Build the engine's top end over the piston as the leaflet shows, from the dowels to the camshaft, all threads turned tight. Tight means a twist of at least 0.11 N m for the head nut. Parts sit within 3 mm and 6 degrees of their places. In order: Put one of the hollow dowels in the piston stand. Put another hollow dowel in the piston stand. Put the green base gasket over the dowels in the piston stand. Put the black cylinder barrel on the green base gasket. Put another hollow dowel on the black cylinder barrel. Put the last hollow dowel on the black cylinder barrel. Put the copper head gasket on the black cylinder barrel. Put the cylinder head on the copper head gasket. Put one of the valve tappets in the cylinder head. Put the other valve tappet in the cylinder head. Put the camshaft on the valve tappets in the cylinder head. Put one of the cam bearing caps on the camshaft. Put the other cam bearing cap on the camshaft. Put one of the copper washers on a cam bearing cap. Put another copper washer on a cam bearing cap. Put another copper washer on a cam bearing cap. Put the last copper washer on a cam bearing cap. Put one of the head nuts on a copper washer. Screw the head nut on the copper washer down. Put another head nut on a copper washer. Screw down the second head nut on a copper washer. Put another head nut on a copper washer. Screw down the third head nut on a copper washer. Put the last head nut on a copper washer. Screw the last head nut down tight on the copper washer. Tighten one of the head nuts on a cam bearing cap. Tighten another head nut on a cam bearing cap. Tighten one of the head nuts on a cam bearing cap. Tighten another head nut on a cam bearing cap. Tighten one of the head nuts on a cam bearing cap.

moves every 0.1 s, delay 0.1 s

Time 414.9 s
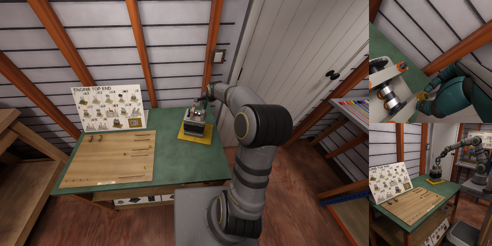C549 R529631394500600499498501600008t512525605i513554606m505537562e540555295

R481482491
R464488484
R449494477
R440503473
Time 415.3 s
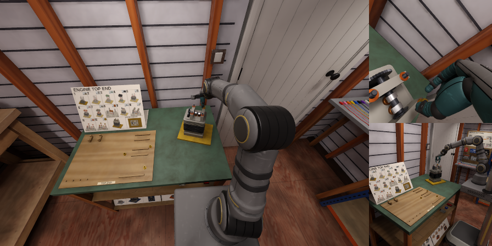C549 R523625391500600499497501600012t512522605i512557606m506537563e538553291

R437517472
R438530472500499500500e483501500
R440539473
R442544474
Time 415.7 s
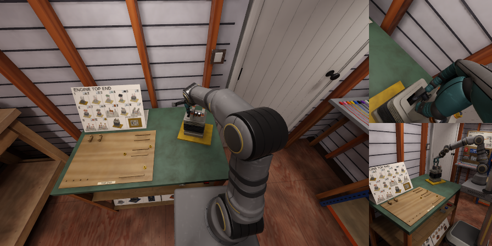C549 R502629382500600499497501600013t512522605i512557606m506537563e532552288

R443546474
R443547474
R443546474
R443545475
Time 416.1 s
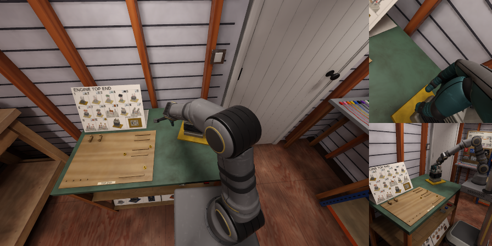C549 R482645372500600499496501600013t512522605i512557606m506537563e522556292

R444545475
R448543476
R454538479
R465531484501499501500
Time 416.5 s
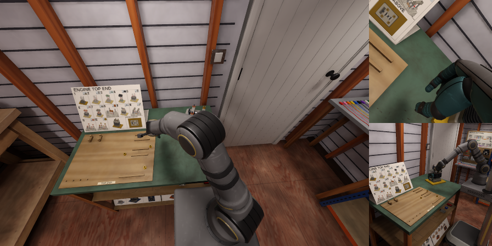C549 R463658361501600499496501600013t512522605i512557606m506537563e510560293

R479526490
R491519495
R497511498500500500500
hold
